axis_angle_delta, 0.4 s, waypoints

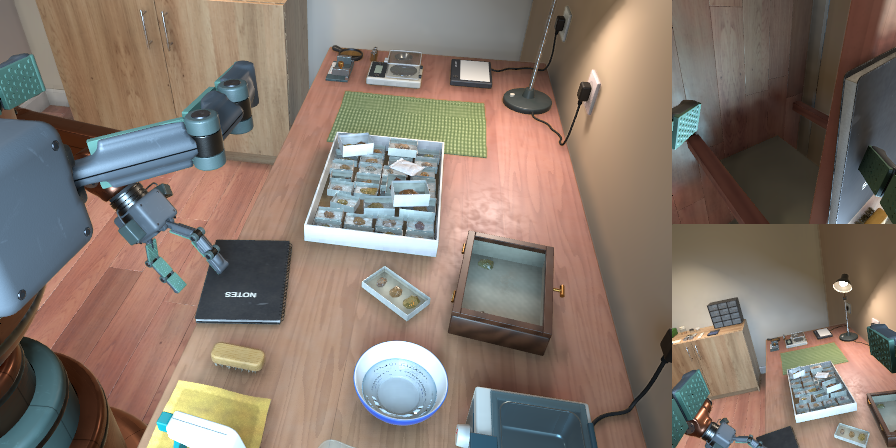R 483 -170 1227, 19 98 -7, 98 -19 8, 138. L 346 227 642, 62 -26 -74, 68 -29 67, 138. Camera 624 -491 1379, -4 77 -64, 100 5 1

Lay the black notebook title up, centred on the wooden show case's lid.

right position: 0.0 0.0 0.0
left position: -1.0 0.2 1.6; rotation: 0.39 0.92 -0.08 1.6
